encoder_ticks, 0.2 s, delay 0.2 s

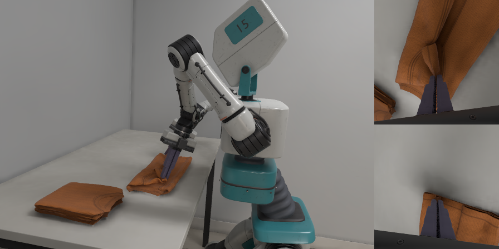R joints 117 70 -120 140 -117 70 165, 424 -258 811, 50 1 -87, -87 -1 -50, 2. L joints 140 0 -124 123 -70 58 47, 349 54 817, 28 19 -94, -77 -53 -34, 4. Torso joints 212. Base. Camera 76 1053 1213, 19 -96 -18, -98 -21 6
3381,2843,684,3643,720,2847,3923,2,3636,2047,642,3444,1251,2702,2581,4,212,0,0,2048

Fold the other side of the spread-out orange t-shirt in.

3381,2842,684,3643,720,2848,3924,5,3640,2044,644,3441,1253,2709,2579,0,212,0,0,2048
